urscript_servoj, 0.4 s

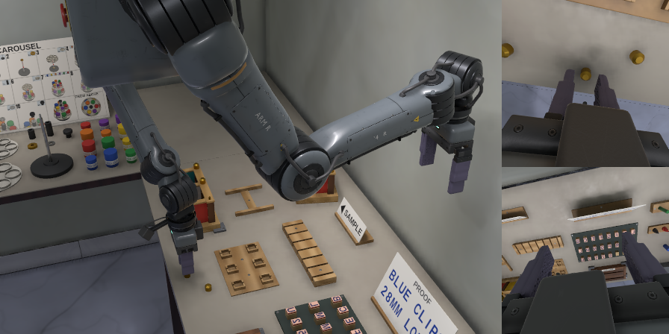R joints 24 -9 -10 79 -14 -105 27, 546 -98 368, 0 0 -100, 0 -100 0, 94. L joints -18 30 -57 81 1 -47 61, 69 179 34, 0 0 -100, 0 -100 0, 30. Torso joints 753. Base. Camera -82 -958 1035, 23 81 -54, 96 -29 -3
servoj([0.4154, -0.1485, -0.1766, 1.3843, -0.2484, -1.8277, 0.4626]) # right
rq_move(0) # right
servoj([-0.3207, 0.5190, -1.0032, 1.4117, 0.0210, -0.8140, 1.0699]) # left
rq_move(174) # left
set_torso([0.753])
set_base([0.000, 0.000, 0.0000])

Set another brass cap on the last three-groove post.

servoj([0.4156, -0.1489, -0.1759, 1.3853, -0.2485, -1.8288, 0.4621]) # right
servoj([-0.3091, 0.5084, -1.0137, 1.3814, 0.0191, -0.7959, 1.0767]) # left
